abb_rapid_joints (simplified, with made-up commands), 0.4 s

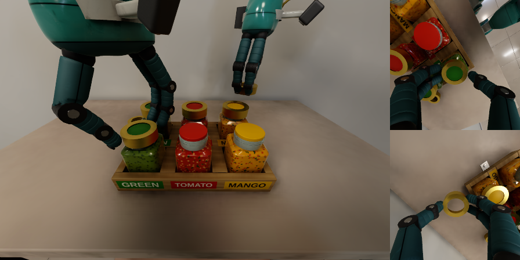R joints 98 48 -83 88 98 -83 -88, 501 -120 111, 0 0 -100, -84 54 0, 40, tips 0 -28 145, 12 28 146, -12 29 146. L joints 95 51 -79 121 -87 82 -128, 349 81 97, 0 0 -100, -79 61 0, 50, tips 0 34 145, 12 -35 146, -12 -33 147. Torso joints 482. Base. Head 0 35. Camera 196 0 195, 82 0 -57, 0 -100 0
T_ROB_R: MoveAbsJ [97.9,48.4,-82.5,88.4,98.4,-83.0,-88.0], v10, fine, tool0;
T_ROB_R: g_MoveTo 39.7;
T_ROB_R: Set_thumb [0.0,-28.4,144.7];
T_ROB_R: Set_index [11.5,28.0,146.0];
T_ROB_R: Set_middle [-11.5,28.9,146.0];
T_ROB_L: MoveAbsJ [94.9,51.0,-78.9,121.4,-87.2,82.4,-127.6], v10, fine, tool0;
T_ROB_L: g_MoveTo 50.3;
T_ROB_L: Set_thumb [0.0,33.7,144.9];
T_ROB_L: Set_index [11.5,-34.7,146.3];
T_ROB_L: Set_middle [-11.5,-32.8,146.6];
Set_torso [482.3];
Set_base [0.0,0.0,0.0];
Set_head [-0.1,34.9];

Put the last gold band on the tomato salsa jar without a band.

T_ROB_R: MoveAbsJ [98.9,51.8,-79.6,105.4,98.5,-84.1,-117.3], v200, fine, tool0;
T_ROB_R: g_MoveTo 25.3;
T_ROB_R: Set_thumb [0.0,3.8,131.6];
T_ROB_R: Set_index [11.5,1.3,136.3];
T_ROB_R: Set_middle [-11.5,1.1,136.2];
T_ROB_L: MoveAbsJ [97.8,53.4,-77.1,118.7,-82.7,84.4,-117.4], v100, fine, tool0;
T_ROB_L: g_MoveTo 70.9;
T_ROB_L: Set_thumb [0.0,44.7,144.9];
T_ROB_L: Set_index [11.5,-43.5,146.5];
T_ROB_L: Set_middle [-11.5,-44.5,146.7];
